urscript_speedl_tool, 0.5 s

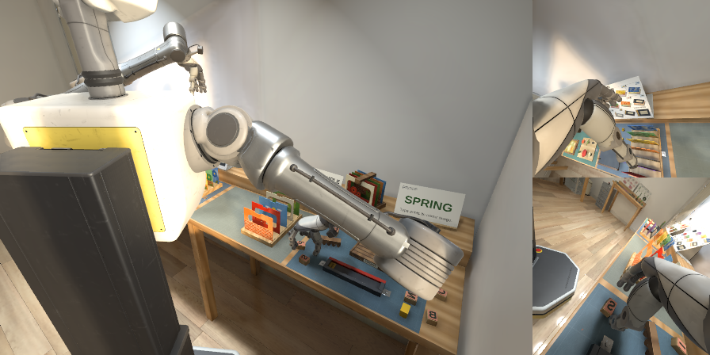R 111 637 702, -4 100 1, -84 -4 54, 57, tips 13 14 134, 26 87 136, 7 88 135, -11 43 71. L -293 178 1164, 0 100 0, -11 0 -99, 104, tips 9 10 133, 25 -112 135, 6 -113 135, -11 -113 131. Base. Camera 701, -2 45 89, 100 3 0

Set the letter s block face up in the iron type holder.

speedl(in_tool([-0.003, 0.005, -0.002, 0.01, -0.02, 0.28]), a=5) # right
rq_move(114) # right
set_thumb([0.000, 0.000, 0.000]) # right
set_index([0.000, 0.000, 0.000]) # right
set_middle([0.000, 0.000, 0.000]) # right
set_ring([0.000, 0.000, 0.000]) # right
speedl(in_tool([0.000, 0.001, 0.000, 0.00, 0.00, 0.00]), a=5) # left
rq_move(0) # left
set_thumb([0.000, 0.000, 0.000]) # left
set_index([0.000, 0.000, 0.000]) # left
set_middle([0.000, 0.000, 0.000]) # left
set_ring([0.000, 0.000, 0.000]) # left
set_base([0.000, 0.000, 0.000])
